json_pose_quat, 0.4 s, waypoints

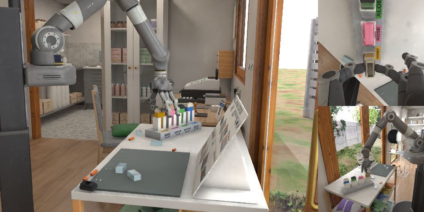R 588 -20 137, 0 -4 -100, 33 -94 4, 20, tips 0 -26 157, 30 94 176, 0 18 160, -30 95 176. Base. Camera -69 -1455 438, 41 90 -17, 91 -41 1
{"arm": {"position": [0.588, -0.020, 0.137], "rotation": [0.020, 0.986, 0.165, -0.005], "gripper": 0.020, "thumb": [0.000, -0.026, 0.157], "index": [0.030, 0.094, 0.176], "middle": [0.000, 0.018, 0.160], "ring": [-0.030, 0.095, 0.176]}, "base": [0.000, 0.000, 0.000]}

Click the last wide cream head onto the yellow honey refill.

{"arm": {"position": [0.587, -0.020, 0.135], "gripper": 0.026, "thumb": [0.000, -0.030, 0.156], "middle": [0.000, 0.020, 0.160], "ring": [-0.030, 0.094, 0.176]}}
